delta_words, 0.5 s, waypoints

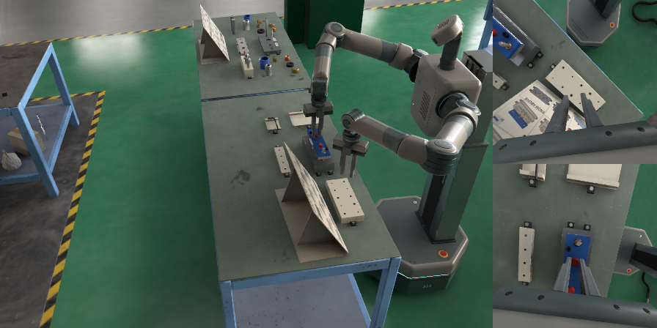R 274 1247 1741, 0 100 0, 99 0 13, 19. L 355 1199 1393, 0 100 0, 87 0 -50, 30. Base. Camera 1360, -3 63 78, 100 5 0

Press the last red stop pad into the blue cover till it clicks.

R up 13 away 1 tipaway 0 open 13 L right 0 B500500500
